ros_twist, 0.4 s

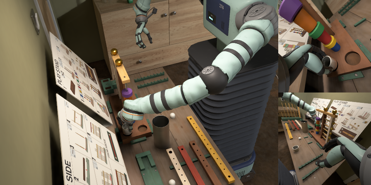R 347 -210 201, -29 50 -82, 87 50 0, 40, tips 13 13 104, 18 66 105, 3 66 105. L 584 184 67, 1 0 -100, -34 94 0, 33, tips 13 -16 104, 18 -62 105, 3 -61 105. Base. Camera 691 941 882, -18 -75 -64, -95 30 -9

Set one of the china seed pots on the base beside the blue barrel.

right_twist: {linear: {x: 0.000, y: 0.000, z: 0.000}, angular: {x: 0.00, y: 0.00, z: 0.00}}
right_gripper: {position: 0.040}
right_thumb: {thumb_x: 0.000, thumb_y: 0.000, thumb_z: 0.000}
right_index: {index_x: 0.000, index_y: 0.000, index_z: 0.000}
right_middle: {middle_x: 0.000, middle_y: 0.000, middle_z: 0.000}
left_twist: {linear: {x: 0.003, y: -0.001, z: -0.004}, angular: {x: 0.00, y: 0.00, z: 0.00}}
left_gripper: {position: 0.019}
left_thumb: {thumb_x: -0.005, thumb_y: 0.002, thumb_z: 0.002}
left_index: {index_x: 0.000, index_y: 0.000, index_z: 0.000}
left_middle: {middle_x: 0.000, middle_y: 0.000, middle_z: 0.000}
cmd_vel: {linear: {x: 0.000, y: 0.000}, angular: {z: 0.000}}
